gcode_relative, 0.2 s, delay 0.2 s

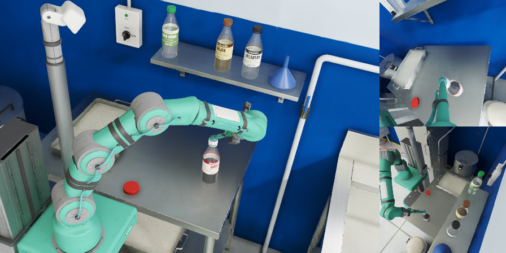R 339 543 214, -55 42 -73, 81 49 -32, 40. Camera 664 -752 1365, -24 73 -64, 93 36 6

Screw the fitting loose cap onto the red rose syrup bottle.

G91 G1 X0.3 Y-0.9 Z4.2 A4.6 B6.2 C0.4 S40.0
